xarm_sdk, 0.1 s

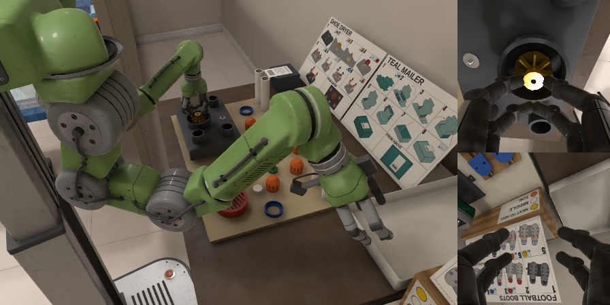R 448 -490 339, 44 -36 -82, 62 78 -1, 60, tips 18 -38 147, 18 38 147, -18 38 147, -18 -38 147. L 439 330 115, 1 16 -99, -99 12 1, 19, tips 19 17 146, 18 -18 147, -18 -6 142, -18 5 142. Base. Camera 64 -731 839, 33 69 -65, 88 -47 -6
right.set_servo_cartesian([447.6, -490.0, 339.1, -179.6, 34.6, 141.6])
right.set_gripper_position(404)
right.move_thumb(18.4, -38.1, 146.8)
right.move_index(18.4, 37.8, 146.5)
right.move_middle(-18.4, 37.8, 146.5)
right.move_ring(-18.4, -37.9, 146.5)
left.set_servo_cartesian([439.2, 329.9, 115.0, 179.6, 9.0, -96.8])
left.set_gripper_position(131)
left.move_thumb(18.5, 17.3, 146.2)
left.move_index(18.4, -18.0, 146.6)
left.move_middle(-18.4, -5.9, 141.6)
left.move_ring(-18.4, 5.5, 141.6)
base.move(0.0, 0.0, 0.0)

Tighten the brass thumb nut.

right.set_servo_cartesian([447.4, -490.6, 338.8, -179.7, 34.6, 141.5])
right.set_gripper_position(406)
right.move_thumb(18.4, -38.4, 146.9)
right.move_index(18.4, 38.2, 146.6)
right.move_middle(-18.4, 38.2, 146.5)
right.move_ring(-18.4, -38.2, 146.6)
left.set_servo_cartesian([446.7, 325.0, 114.2, 179.6, 8.9, -124.8])
left.set_gripper_position(31)
left.move_thumb(18.7, 2.8, 140.4)
left.move_index(18.4, 6.5, 136.2)
left.move_middle(-18.4, 2.6, 137.6)
left.move_ring(-18.4, -3.4, 137.0)
base.move(-0.1, -0.1, 0.0)
